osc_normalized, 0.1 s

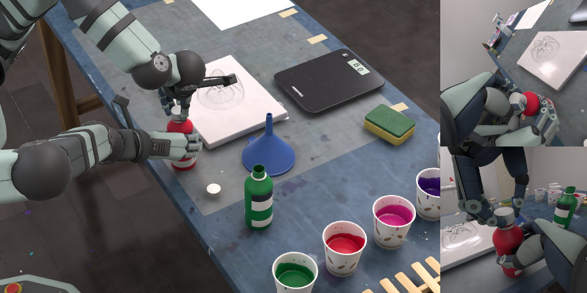R 438 252 79, -1 81 -58, 100 1 0, 45, tips 12 9 104, 19 65 105, 4 68 105, -10 66 102. L 439 253 149, 0 1 -100, 63 -78 0, 20, tips 13 -22 104, 19 -53 106, 4 -56 105, -10 -46 101. Camera 849 -787 1104, -22 69 -69, 96 27 -3

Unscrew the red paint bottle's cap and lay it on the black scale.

[0.000, 0.000, 0.000, 0.000, 0.000, 0.000, 0.24, 0.000, 0.000, 0.000, 0.000, 0.000, 0.000, 0.000, 0.000, 0.000, 0.000, 0.000, 0.000, 0.001, 0.002, 0.002, 0.000, -0.003, 0.305, 0.88, 0.000, 0.000, 0.000, 0.000, 0.000, 0.000, 0.000, 0.000, 0.000, 0.000, 0.000, 0.000]
